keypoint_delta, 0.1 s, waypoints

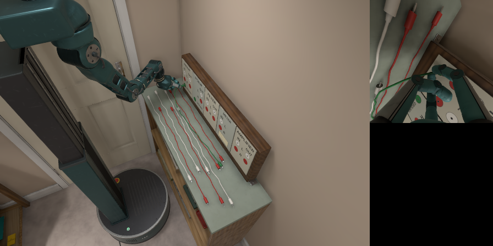R -59 934 1074, 70 64 32, 58 -77 27, 16, tips 0 29 105, 9 5 152, -9 5 152. Base. Camera 1864, -2 77 64, 100 2 0

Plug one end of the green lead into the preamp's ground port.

R502500502491513495509488503t500500500i511506498m489507498 B500500500
